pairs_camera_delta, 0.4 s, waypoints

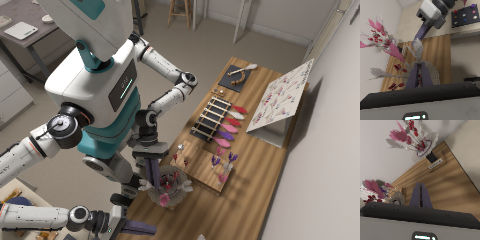R -100 398 785, 87 33 37, -46 82 34, 4. L -96 245 827, 9 97 21, -90 -1 43, 11. Base. Camera 1006, -1 -58 -82

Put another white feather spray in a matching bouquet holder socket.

R: position x=+0 y=+0 z=+0 grip=+3 | L: position x=+0 y=-1 z=+1 rotation rx=+0.2 ry=-0.1 rz=+0.0 grip=+15 | base forward=+0 left=+0 turn_left=+0.0
